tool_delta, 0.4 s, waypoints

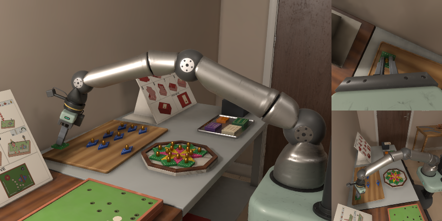R -357 465 1205, -39 92 -1, -2 0 100, 12. Camera 526, 0 28 96, 100 -1 0

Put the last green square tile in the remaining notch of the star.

R365483429512497478488
